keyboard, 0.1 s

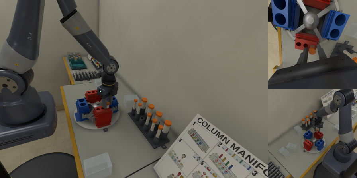R -78 436 558, 0 100 0, 49 0 87, 33. Base. Camera 1363, 7 50 86, 99 -15 0

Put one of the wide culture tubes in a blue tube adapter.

> d2 r12
